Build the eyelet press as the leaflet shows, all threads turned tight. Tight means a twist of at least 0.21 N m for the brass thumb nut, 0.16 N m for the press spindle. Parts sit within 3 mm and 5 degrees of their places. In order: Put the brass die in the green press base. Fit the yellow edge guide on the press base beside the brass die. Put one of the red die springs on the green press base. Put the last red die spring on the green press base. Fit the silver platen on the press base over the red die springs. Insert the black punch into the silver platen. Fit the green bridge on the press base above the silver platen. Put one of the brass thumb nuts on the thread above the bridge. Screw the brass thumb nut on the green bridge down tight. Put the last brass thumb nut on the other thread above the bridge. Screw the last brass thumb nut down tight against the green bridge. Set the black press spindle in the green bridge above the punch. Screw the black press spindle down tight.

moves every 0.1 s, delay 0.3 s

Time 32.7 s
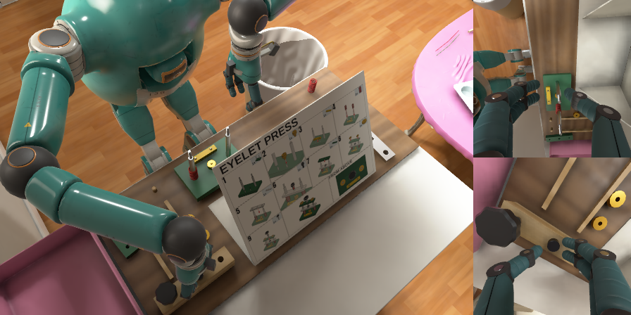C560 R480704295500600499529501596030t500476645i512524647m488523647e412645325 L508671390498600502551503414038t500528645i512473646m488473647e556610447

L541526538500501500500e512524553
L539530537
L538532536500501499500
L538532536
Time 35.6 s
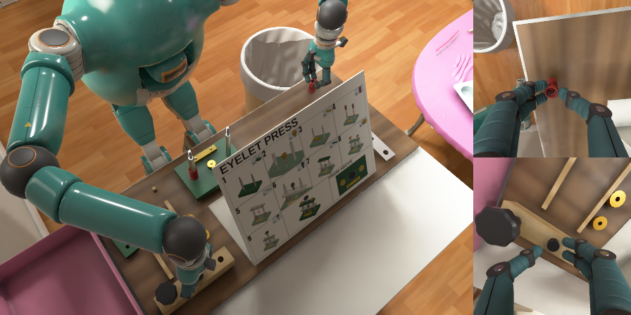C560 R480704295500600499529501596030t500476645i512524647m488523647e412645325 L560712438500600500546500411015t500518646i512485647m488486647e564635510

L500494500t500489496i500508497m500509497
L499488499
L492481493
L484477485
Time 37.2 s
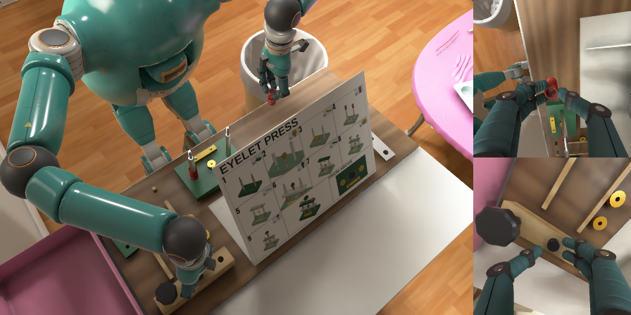C560 R480704295500600499529501596030t500476645i512524647m488523647e412645325 L520681399500600501546501411013t500516645i512486646m488487647e563615456

L466481466
L473489473
L484501483500500500500
L493510493
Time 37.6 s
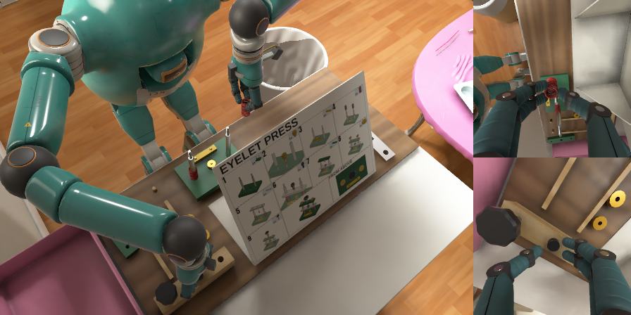C560 R480704295500600499529501596030t500476645i512524647m488523647e412645325 L503670382500600501545501411013t500516645i512486646m488487647e550608437

L498509498
hold
L501501500
hold
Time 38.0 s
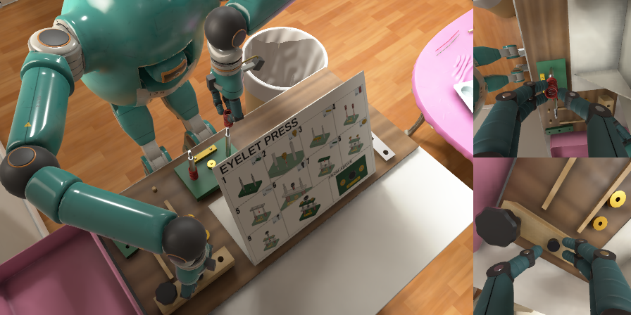C560 R480704295500600499529501596030t500476645i512524647m488523647e412645325 L497671376500600501545501411013t500516645i512486646m488487647e546609432

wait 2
L499501501
L498502501501500501500
L499506500
L500510500
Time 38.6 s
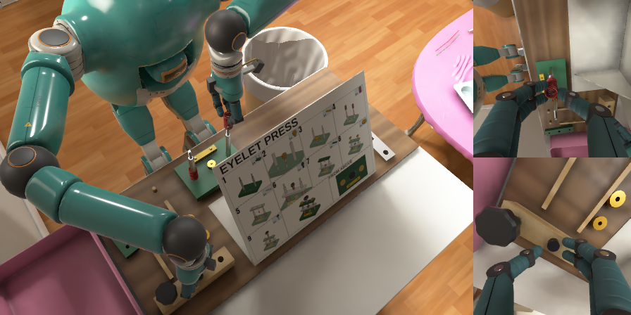C560 R480704295500600499529501596030t500476645i512524647m488523647e412645325 L497671376500600501545501411013t500516645i512486646m488487647e546609432

L500513500
L500514500
L500515500
L500515500
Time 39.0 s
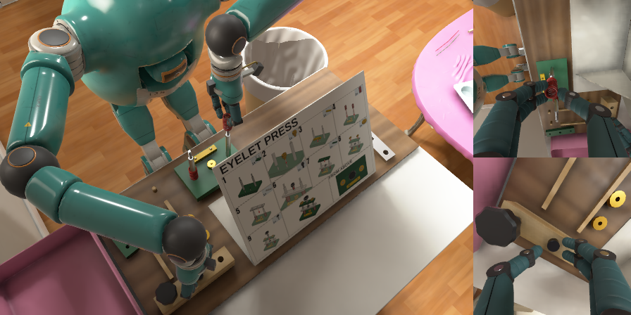C560 R480704295500600499529501596030t500476645i512524647m488523647e412645325 L496674376499600502545502411013t500516645i512486646m488487647e547610431

L500515500
L499515500
L500517500e500504497
L500520500
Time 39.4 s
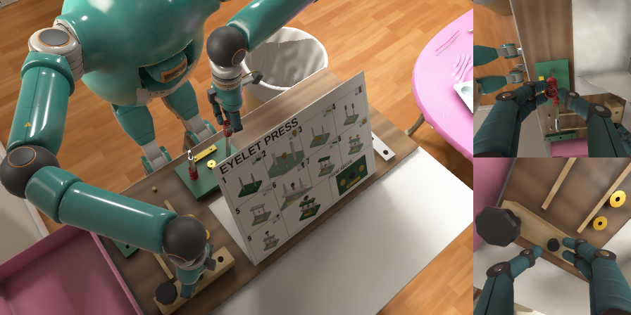C560 R480704295500600499529501596030t500476645i512524647m488523647e412645325 L496681376499600502545502411013t500516645i512486646m488487647e548613430

L500522500
L500526500
L500527500
L500526500
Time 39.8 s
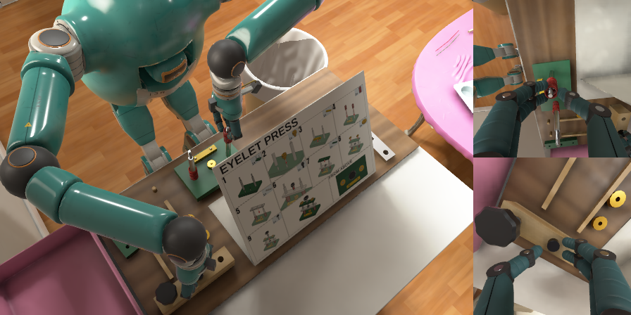C560 R480704295500600499529501596030t500476645i512524647m488523647e412645325 L496688376499600502545502411013t500516645i512486646m488487647e548615428

L500522500
L500518500
L500514500
L500510500
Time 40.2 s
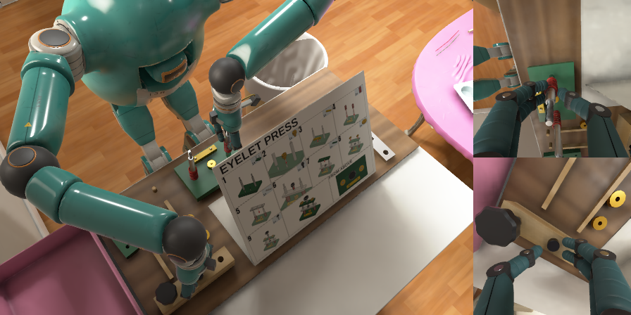C560 R480704295500600499529501596030t500476645i512524647m488523647e412645325 L496700376499600502545502411013t500516645i512486646m488487647e549621425

hold
hold
Lt500492497i500505498m500507497
L500500500t500497499i500502499m500502499
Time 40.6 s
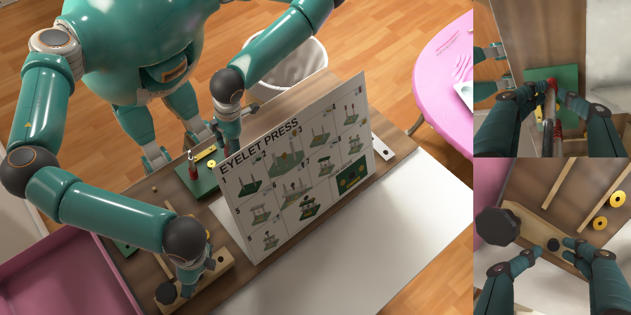C560 R480704295500600499529501596030t500476645i512524647m488523647e412645325 L496706376499600502545502411013t500516645i512486646m488487647e549624423

Lt500501500i500499500m500499500
L500498500t500502500i500498500m500498500
L500492500t500503500i500497500m500497500
L502486501500501500500t500504500i500496500m500496500
L511482506500505500500t500512500i500488500m500487500e506490514
L524483513500509500500t500514500i500485500m500484500e515491525
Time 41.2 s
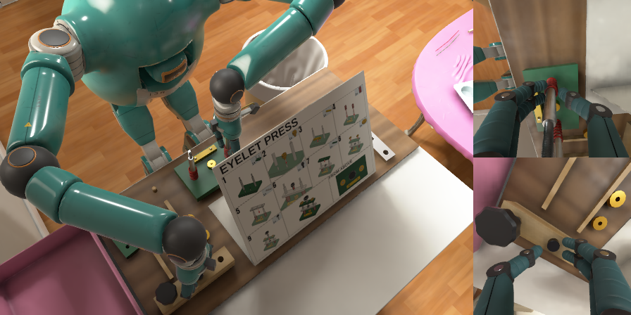C560 R480704295500600499529501596030t500476645i512524647m488523647e412645325 L496706376499600502545502411016t500518645i512484646m488485647e549624423

L538490522500515500500e525499536
L549498527500520500500t500506500e530506545
L554502530501522500500i500497500e529509550
L555502530500522500500e525511552
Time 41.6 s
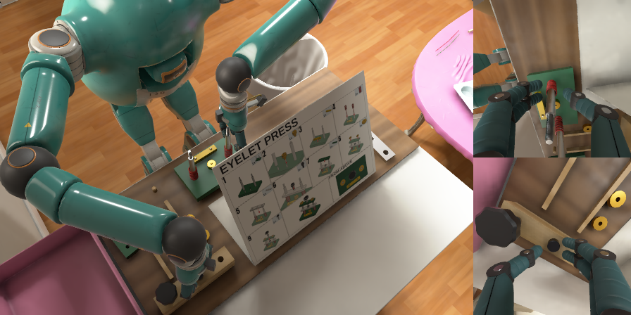C560 R480704295500600499529501596030t500476645i512524647m488523647e412645325 L501699379499600502538502408036t500528645i512474646m488474647e553621430

L555503530500523500500e520510553
L555505529500524500500
L556505528500524499500
L556505527500525499500
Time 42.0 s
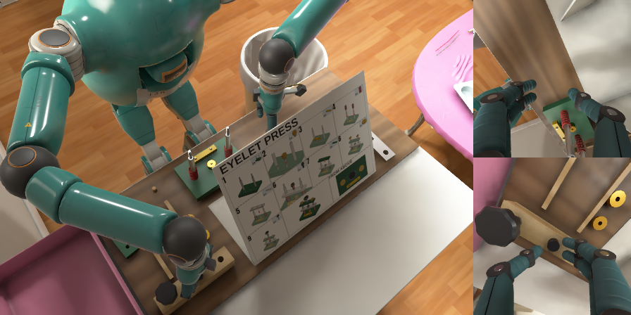C560 R480704295500600499529501596030t500476645i512524647m488523647e412645325 L524699391499600501507502400049t500534645i512468646m488467647e566624451

L556506525500524499500
L557508523500522500500
L558510516500522500500e500507521
L559511508500523499500e500503507
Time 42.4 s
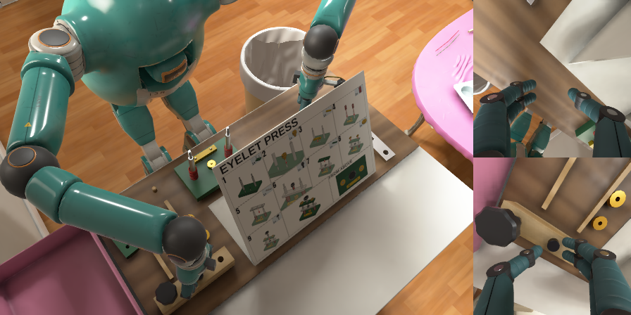C560 R480704295500600499529501596030t500476645i512524647m488523647e412645325 L549701403499600501471501404049t500534645i512468646m488467647e571630473

L556512491500525499500e503506486
L549513475500525499500e505509468
L539515468500522499500
L527516470499517499500
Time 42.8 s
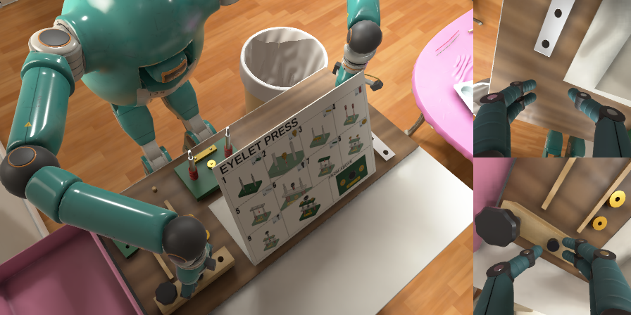C560 R480704295500600499529501596030t500476645i512524647m488523647e412645325 L575705410499600501441500419049t500534645i512468646m488467647e572633483

L515519480499510499500
L505518491
L500511497
hold
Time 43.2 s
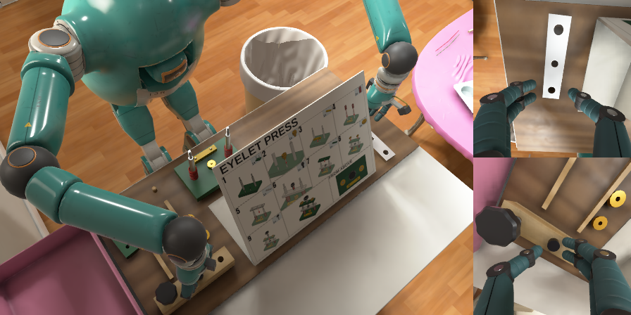C560 R480704295500600499529501596030t500476645i512524647m488523647e412645325 L594713397499600501418500443049t500534645i512468646m488467647e573639467

hold
L500500500
L500501500t500497500i500502500m500503500
L500505499
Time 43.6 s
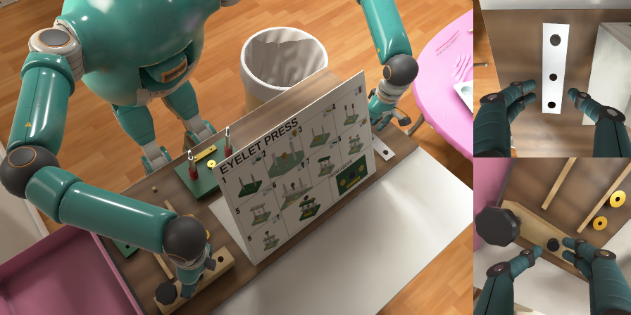C560 R480704295500600499529501596030t500476645i512524647m488523647e412645325 L594717396500600500417500444049t500534645i512468646m488467647e574640466

L500509499500500501500t500498500i500502500
L500509499t500496499i500503500m500503499
L500506500t500499500i500501500m500501500
Lt500501500
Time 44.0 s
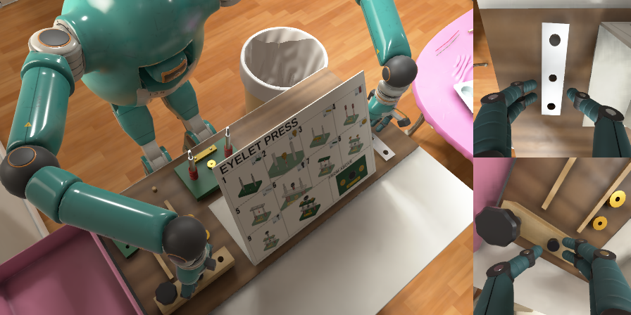C560 R480704295500600499529501596030t500476645i512524647m488523647e412645325 L594718396500600500417500444045t500531645i512469646m488469647e574640466

L500501500t500501500
Lt500501500
hold
Lt500496500i500504500m500504500
Li500505500m500505500
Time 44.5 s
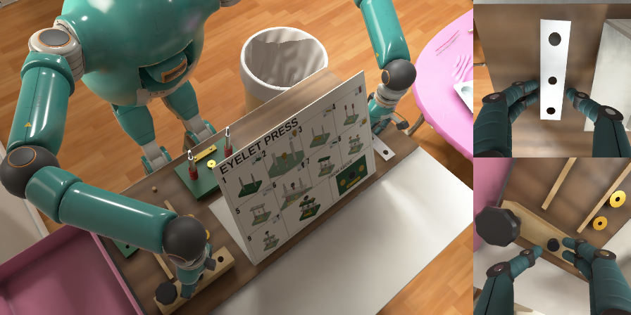C560 R480704295500600499529501596030t500476645i512524647m488523647e412645325 L594720396499600500417500444043t500531645i512470646m488471647e574642465

Lt500496500m500505500
Lt500496500i500505500m500506499
Lt500496500i500505500
Lt500499500i500499500m500505500
Lt500496499i500503499m500503499
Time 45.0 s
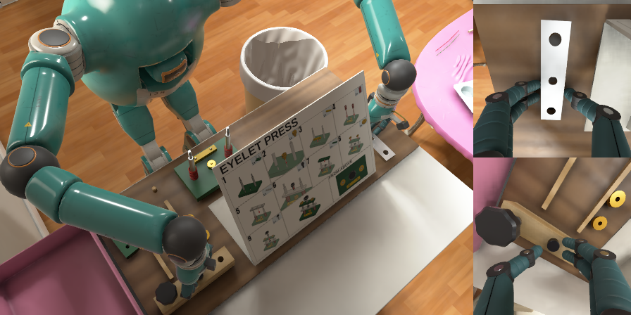C560 R480704295500600499529501596030t500476645i512524647m488523647e412645325 L594720396499600500417500444036t500527645i512475646m488473647e574642465

Lt500488496i500509497m500509497
Lt500480493i500516495m500515495
Lt500479492i500516495m500516495
Li500516495
Lm500516495
L500499500
L500494501
L499488502500501500500
L496482507500506500500
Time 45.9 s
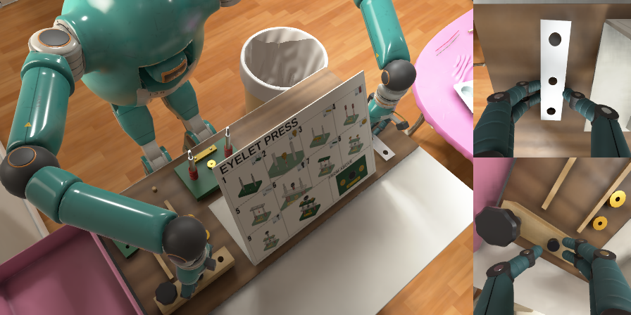C560 R480704295500600499529501596030t500476645i512524647m488523647e412645325 L594721396499600500417499444030t500524645i512477646m488477646e574642465

L491480515500514500500
L482481530500526500500
L474482541500537500500
L467481540500541500500e493489545
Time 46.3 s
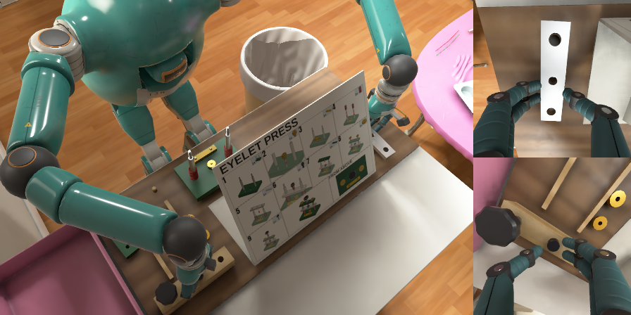C560 R480704295500600499529501596030t500476645i512524647m488523647e412645325 L593715398499600500413500450030t500524645i512477646m488477646e574639470

L461478530500540500500e491488537
L455474511500533501500
L450472493501524501500
L449473480501518500500
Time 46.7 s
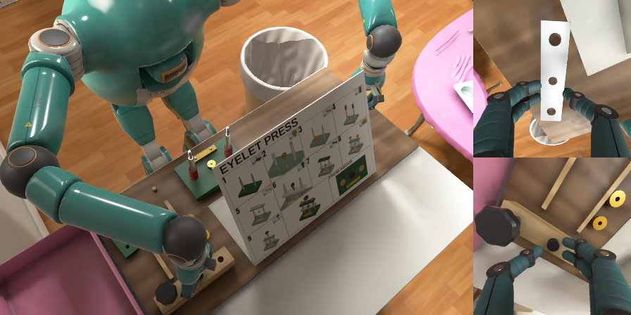C560 R480704295500600499529501596030t500476645i512524647m488523647e412645325 L583708413500600500400500495030t500524645i512477646m488477646e572635486

L449475475500514500500
L449477472500512501500
L450479470500511501500e498485459
L450480469500510501500e494483454
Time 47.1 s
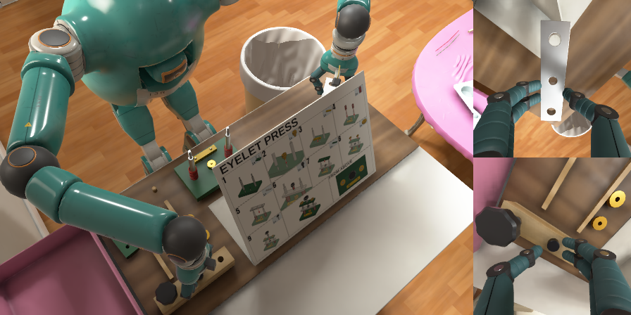C560 R480704295500600499529501596030t500476645i512524647m488523647e412645325 L562696412500600500406500535030t500524645i512477646m488477646e571631487

L450480469500510500500e491485452
L450481469500510500500e487486451
L450482469500510501500e483486451
L449484469500511501500e479487451
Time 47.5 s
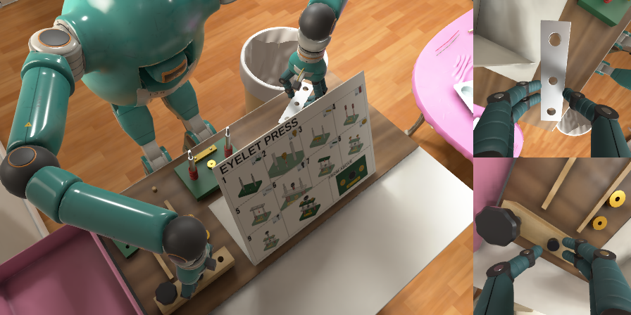C560 R480704295500600499529501596030t500476645i512524647m488523647e412645325 L540687400500600500414500550030t500524645i512477646m488477646e570625469

L448486469499512501500e475490451
L448489469499513500500e471491453
L451490470500513500500e469493456
L456495474500511501500e471496463
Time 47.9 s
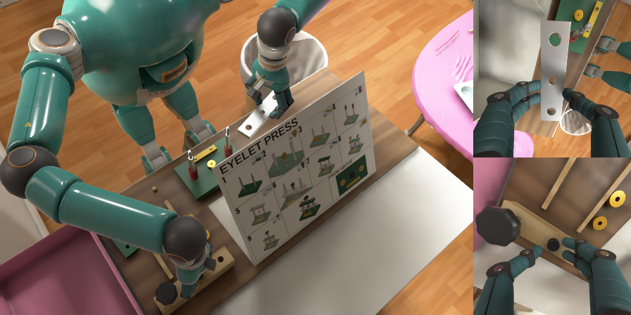C560 R480704295500600499529501596030t500476645i512524647m488523647e412645325 L514678385500600501425499566030t500524645i512477646m488477646e559618441

L465501480499510501500
L480508488499506500500
L492512495
L498509499
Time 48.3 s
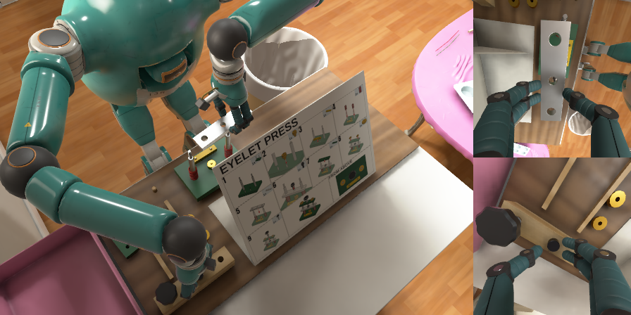C560 R480704295500600499529501596030t500476645i512524647m488523647e412645325 L495675374500600501436499577030t500524645i512477646m488477646e548616427

L500503500
hold
hold
L500501501499500502500
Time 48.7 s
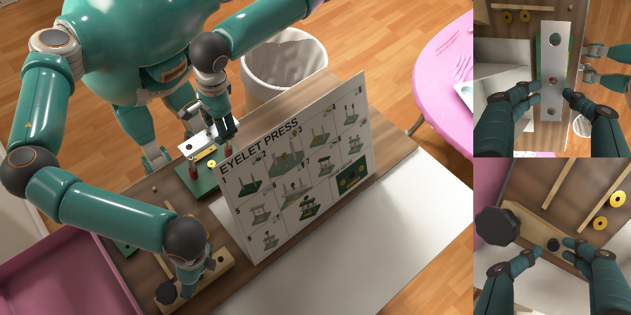C560 R480704295500600499529501596030t500476645i512524647m488523647e412645325 L489679371500600501440500580030t500524645i512477646m488477646e544618422

L499502501498501503500
L500505500498501502500
L500509500499500501500
L500513500
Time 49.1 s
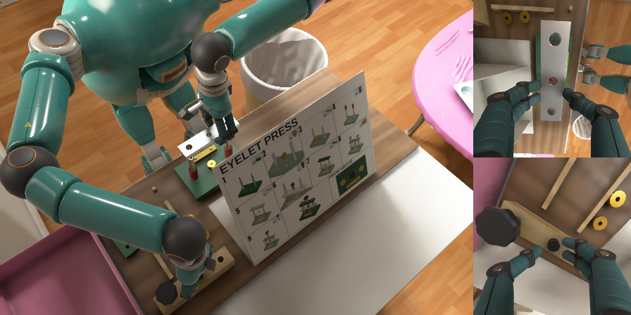C560 R480704295500600499529501596030t500476645i512524647m488523647e412645325 L489680371498600500440499580030t500524645i512477646m488477646e545618422

L500514500
L500514500
L500514500
L500515500
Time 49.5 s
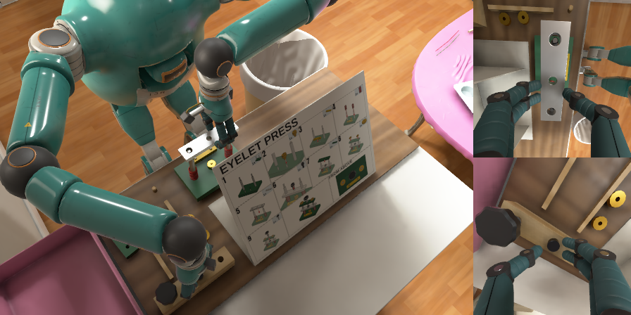C560 R480704295500600499529501596030t500476645i512524647m488523647e412645325 L489685371497600499441499581030t500524645i512477646m488477646e547621423

L500515500e500504498
L500518500
L500520500
L500519500
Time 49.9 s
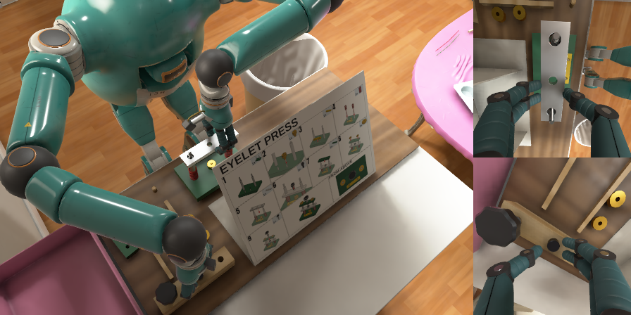C560 R480704295500600499529501596030t500476645i512524647m488523647e412645325 L489692371497600499441499581030t500524645i512477646m488477646e547624421

L500516500
L500512500
L500509500
hold
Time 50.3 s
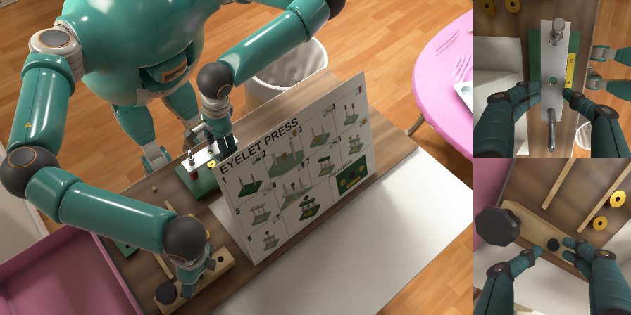C560 R480704295500600499529501596030t500476645i512524647m488523647e412645325 L489700371497600499441499581030t500524645i512477646m488477646e548628420

L500501500
hold
hold
R500504500t500501500i500498499m500498499
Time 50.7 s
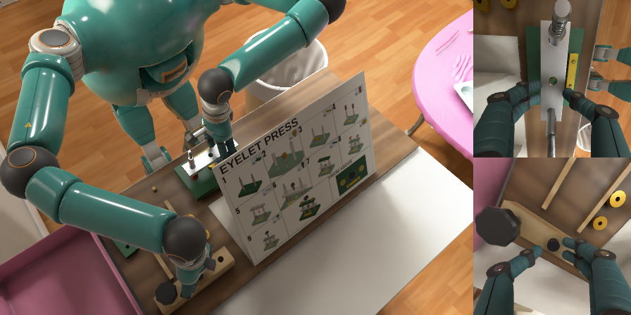C560 R480704295500600499529501596030t500476645i512524647m488523647e412645325 L489703372497600499441499581030t500524645i512477646m488477646e548630419

R500508500t500505499i500495499m500495499
R500509500t500501500i500498500m500498500
R500507500t500506499i500495499m500495499
Rt500501500i500499500m500499500
Rt500499500m500501500
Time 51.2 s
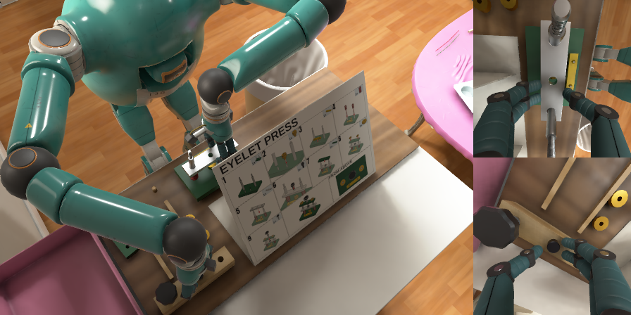C560 R480706295500600499529501596027t500477645i512522646m488522646e412646325 L489703372497600499441499581030t500524645i512477646m488477646e548630419

Rt500498501i500501501m500502501
R500500500
Rt500503500i500497500m500496500 Lt500484495i500512497m500512497
Rt500505500i500495500m500495500 Lt500495498i500504499m500504499
Rt500505500i500495500m500495500 Lt500501500i500499500m500499500
Rt500504500i500495500m500495500 Lt500502500i500498500m500498500
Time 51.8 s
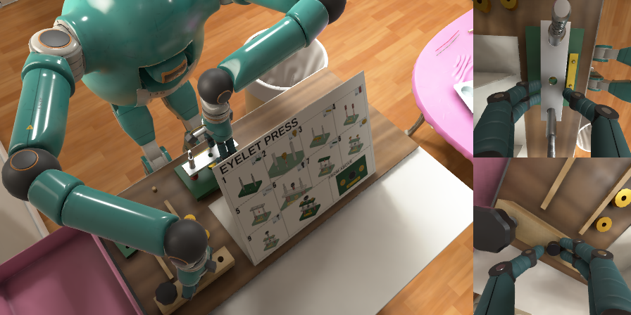C560 R480708295500600499529501596024t500479645i512520647m488520647e412647325 L489703372497600499441499581030t500524645i512477646m488477646e548630419

Rt500499500i500495500m500495500 Lt500503500i500497500m500497500
Rt500503499i500498499m500498499 L500500500t500504500i500496500m500496500
Rt500509496i500494497m500494497 Lt500505500i500495500m500495500
Rt500516494i500491496m500491496
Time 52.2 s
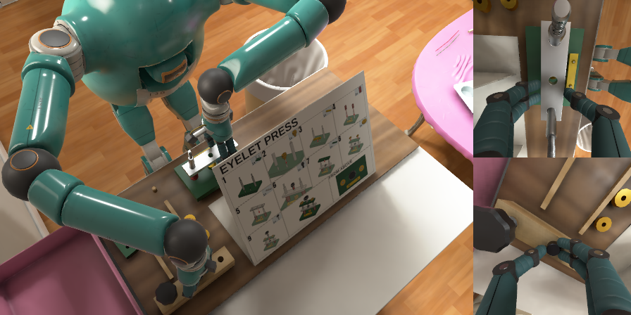C560 R480708295500600499529501596015t500483646i512515647m488516647e412647325 L489703372497600498441499581035t500527645i512474646m488475646e548630419

Rt500517493i500489496m500489496 Li500497500m500497500
Ri500489496
R500499500m500489496
R500494500t500514494 L500499500
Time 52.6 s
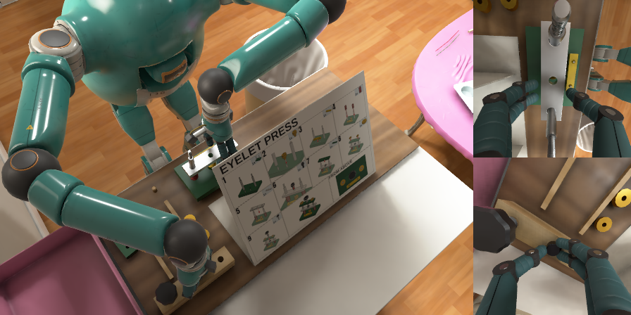C560 R480708295500600499529501596013t500484645i512514646m488514646e412647325 L489703371497600498441499581044t500531645i512470646m488470646e548630419

R500486500 L500497500
R500475501 L500491500
R498467505 L500485500
R493463519500499500500e487480502 L501475502
